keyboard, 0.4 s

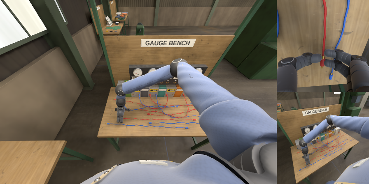R -176 851 428, -13 99 -10, -1 -10 -100, 5, tips 0 -14 158, 15 13 160, -15 14 160. Base. Camera 882, 0 74 68, 100 0 0

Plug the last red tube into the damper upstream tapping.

> d1 r11 w2 e1 x5
